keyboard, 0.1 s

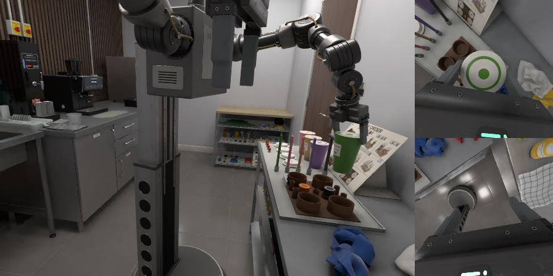R 40 3 320, 0 100 0, -40 0 -92, 110. L 513 187 773, 34 93 14, 37 1 -93, 90. Base. Camera 463, 1 27 96, 100 -5 0

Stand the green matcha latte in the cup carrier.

L> a4 f15 s16 x10
